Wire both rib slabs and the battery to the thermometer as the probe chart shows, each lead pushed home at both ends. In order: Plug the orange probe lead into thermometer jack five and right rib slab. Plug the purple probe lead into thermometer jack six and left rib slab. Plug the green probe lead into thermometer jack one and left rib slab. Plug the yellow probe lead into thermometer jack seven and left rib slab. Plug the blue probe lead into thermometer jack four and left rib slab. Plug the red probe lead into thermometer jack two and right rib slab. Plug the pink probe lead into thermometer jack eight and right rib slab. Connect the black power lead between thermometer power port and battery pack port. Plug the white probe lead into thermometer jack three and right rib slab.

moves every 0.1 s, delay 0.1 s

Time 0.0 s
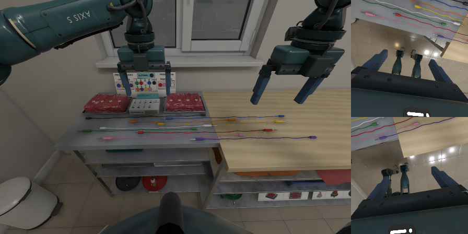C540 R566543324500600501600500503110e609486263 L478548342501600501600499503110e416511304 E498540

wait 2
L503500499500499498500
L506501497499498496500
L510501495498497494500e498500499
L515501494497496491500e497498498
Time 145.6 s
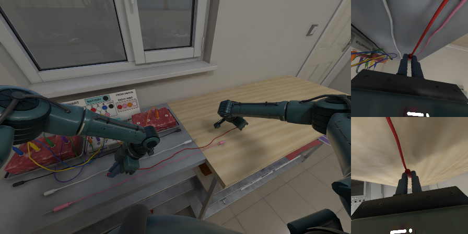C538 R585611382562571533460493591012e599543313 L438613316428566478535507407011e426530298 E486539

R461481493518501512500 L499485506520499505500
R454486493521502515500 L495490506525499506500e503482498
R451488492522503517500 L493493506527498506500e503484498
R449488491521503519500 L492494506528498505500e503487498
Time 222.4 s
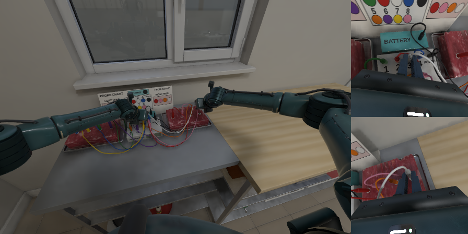C538 R534599405489571570599500516011e594543316 L453608389507576565599500490011e410549292 E486539

R501516500 L500514500
R501517500
R501519500 L500510500
R501519500
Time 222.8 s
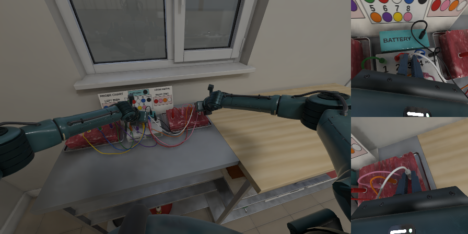C538 R534604405488570570599500516011e593545317 L453610389506575566600500490011e410550293 E486539

R501515500
R501510500
hold
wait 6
R501504500 L500504500
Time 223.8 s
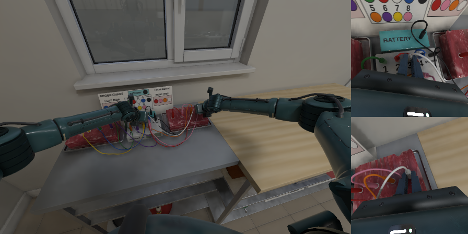C538 R534606405488570571599500516011e592546317 L453610389506575566600500490011e410550293 E486539

R501500500 L500500500
R501499500
L500499500
hold
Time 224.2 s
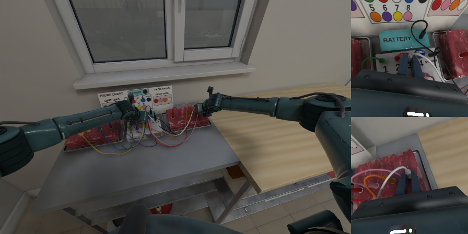C538 R534606405488571570599500516011e593545317 L453610389506576565600500490011e410550292 E486539

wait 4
L500498499
hold
hold
R501499499500500500514 L500499500500500500514
R501499500500500500508 L500499500500500500508
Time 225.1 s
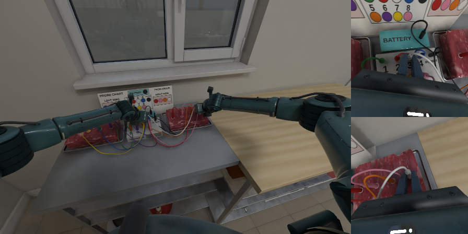C538 R535606405489571570599500516016e593545316 L453609389506576565600500490017e410549292 E486539

L500501499
hold
hold
hold
hold
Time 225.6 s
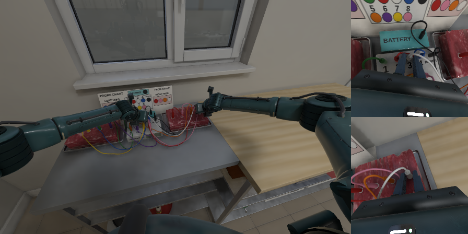C538 R535606405488571570599500516019e593545317 L453609389506576565599500490019e410549292 E486539

hold
L500501500
L500502500
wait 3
R501495495 L499496496
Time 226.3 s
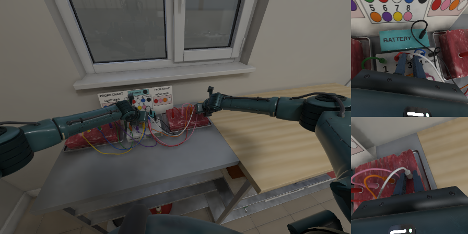C538 R535606405488571570599500516019e593545317 L453610389506576565600500490019e410550292 E486539

R502488488 L499490491e491490498
R504477480 L498481486
R505470473e522484486 L498474480
R507465464499500500500e525482482 L496470473
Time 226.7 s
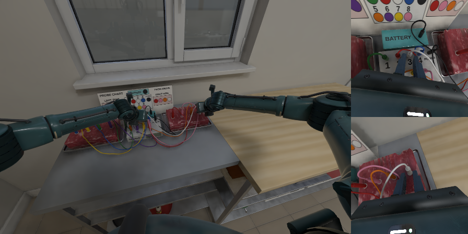C538 R536599398488571570599500516019e599541312 L453604384506576565600500490019e404544290 E486539

R509465455e529485477 L493468466500499500500
R512469447499499500500e532490471 L490470460500498500500
R514476443498498499500e531493467 L488475454499497500500e483491488
R514479444e528494466 L486479451499496500500e471488473
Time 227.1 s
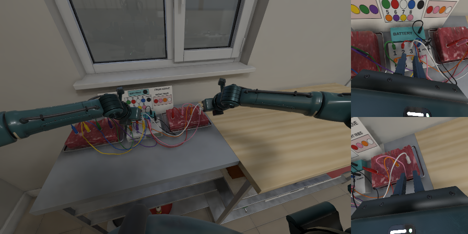C538 R540586378488572569598500517019e613536300 L449591369505576565600500492019e391537281 E486539

R512484450498499500500 L483484448500496499500e471487470
R509489462498499500500 L482485447500496500500
R506492475 L483485448499495500500
R503497488 L485487454499496500500
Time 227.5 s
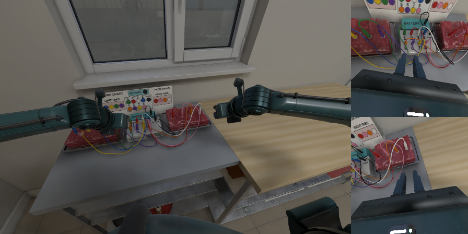C538 R545578359487573567598500519019e620535289 L443583346501575566600500498019e379533268 E486539

L487490460499496500500
L490493471
L494495482
L498497491499499500500
